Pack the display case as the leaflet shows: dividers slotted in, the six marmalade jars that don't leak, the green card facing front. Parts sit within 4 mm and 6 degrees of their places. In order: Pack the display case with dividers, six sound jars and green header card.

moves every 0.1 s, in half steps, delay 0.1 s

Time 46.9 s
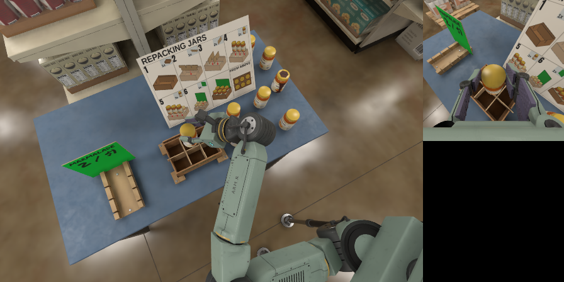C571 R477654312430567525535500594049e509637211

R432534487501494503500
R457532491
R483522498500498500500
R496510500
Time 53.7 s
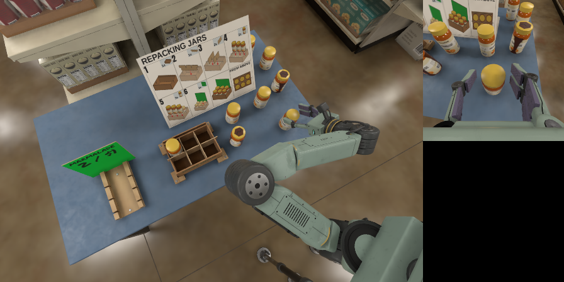C571 R576680339456565562581500558068e520627270

R498500499500500500472
hold
R500500500
hold
hold
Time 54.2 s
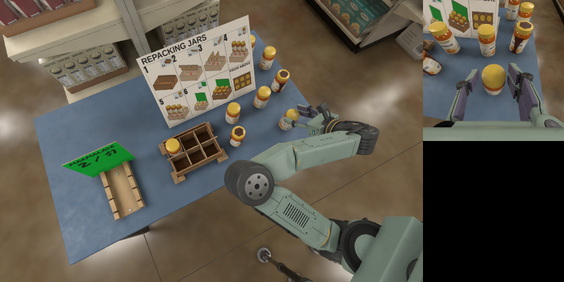C571 R576680339456565562581500558054e520627270

hold
hold
hold
R500490500
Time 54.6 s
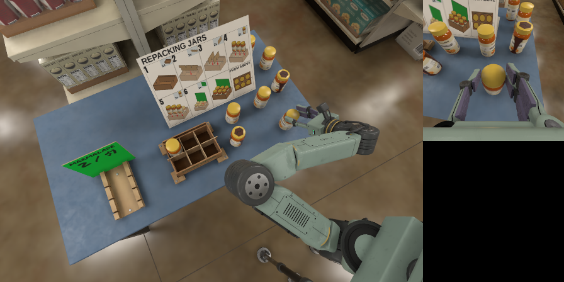C571 R576680339456565562581500558050e520627270

R500474500
R496444500502496501500
R487414495502490501500
R466400491502486501500
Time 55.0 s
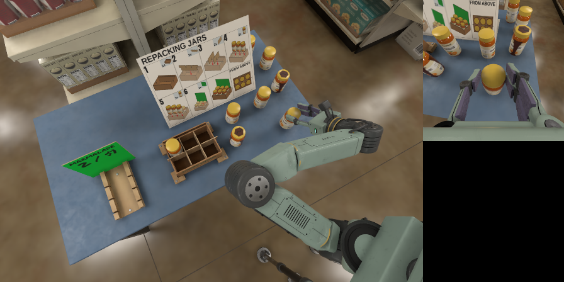C571 R576675339455565561581500559049e520626268

R444406486500482500500
R421424483502480501500
R407444480502478501500
R397462477502478501500
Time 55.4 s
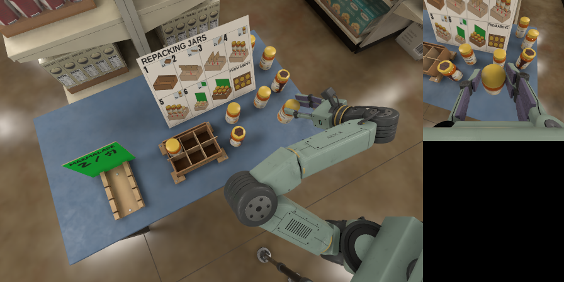C571 R563655336448565555572500569049e517621255

R391474476500480500500e469524431
R389484475499482502500e470530432
R389494475499482502500
R391498476502484501500
